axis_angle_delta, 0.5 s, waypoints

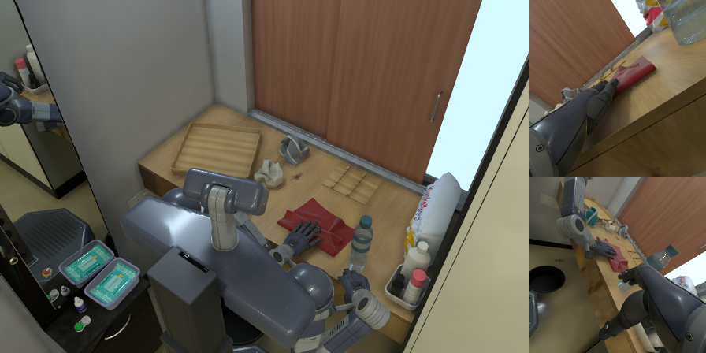R 287 -234 933, 15 14 -98, 71 67 21, 96, tips 15 -12 123, 21 106 124, 4 106 125, -13 107 122, -28 104 102. L 466 24 756, 43 -1 -90, -90 0 -43, 31, tips 55 -104 74, 27 -145 95, 5 -154 102, -17 -146 97, -40 -123 85. Base. Camera -453 -498 2235, 55 43 -72, 60 -80 -1

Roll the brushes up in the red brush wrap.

right position: 0.0 0.0 0.0; rotation: 0.56 -0.45 0.70 0.9
left position: -1.4 0.0 -0.1; rotation: 0.46 0.88 -0.11 0.9; gripper: 2.8; thumb: -0.1 0.0 0.1; index: 0.1 0.5 0.6; middle: 0.0 0.0 0.0; ring: -0.1 0.1 0.2; little: 0.0 0.0 0.0
base: 0.0 0.0 0.1
